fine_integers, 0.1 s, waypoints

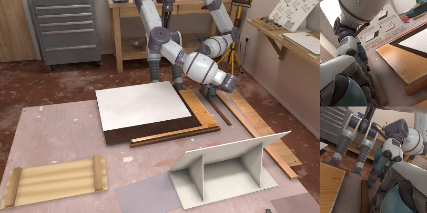R 581 122 776, -26 -7 -96, -95 21 24, 0, tips 29 54 100, 25 62 154, 9 54 93. L 495 117 775, 31 -12 -94, -95 -3 -31, 0, tips 29 -54 100, 26 -59 153, 9 -54 93. Base. Camera 1877 -523 1678, -79 20 -57, 24 97 2
58059,12151,77631,18210,-22339,-1608,0,2940,5432,9985,2536,6204,15434,874,5433,9325,49467,11682,77470,-21107,20861,-4622,0,2947,-5383,10003,2587,-5929,15341,901,-5418,9273,0,0,0

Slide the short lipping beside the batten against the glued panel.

58085,10304,77018,18142,-22270,-1462,0,3014,5455,10019,2634,5418,15142,769,5431,9342,49483,10215,77180,-21096,20992,-4688,0,3068,-5469,10115,2589,-6011,15336,879,-5484,9349,-2,-17,-4
